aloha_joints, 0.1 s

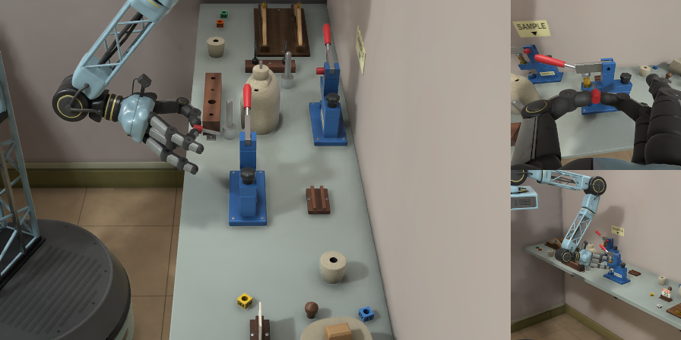R joints -10 97 -10 120 -9 -114 99, 572 46 166, 93 29 -24, 28 -96 -8, 11, tips 0 -18 157, 30 95 176, 0 16 159, -30 95 176. Torso joints 863. Base. Camera 1201 -1219 1136, -29 74 -61, 93 37 1
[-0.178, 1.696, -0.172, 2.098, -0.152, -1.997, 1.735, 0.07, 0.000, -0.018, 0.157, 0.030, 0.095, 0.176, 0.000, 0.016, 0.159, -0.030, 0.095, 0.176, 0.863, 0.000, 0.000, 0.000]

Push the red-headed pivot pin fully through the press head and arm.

[-0.039, 1.684, -0.113, 2.082, -0.309, -1.977, 1.579, 0.00, 0.000, -0.001, 0.147, 0.030, 0.096, 0.176, 0.000, -0.013, 0.141, -0.030, 0.095, 0.176, 0.862, 0.000, 0.000, 0.000]
